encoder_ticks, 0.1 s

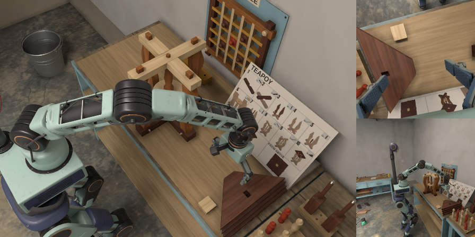R joints 49 54 21 73 -20 58 -25, 515 -354 141, -2 3 -100, -1 100 3, 138. Torso joints 348. Base. Camera -1 -705 1247, 37 46 -81, 79 -61 1
2603,2664,2291,2881,1825,2710,1760,138,348,0,0,2048

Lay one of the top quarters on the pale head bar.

2604,2709,2281,2831,1820,2700,1750,138,348,0,0,2048
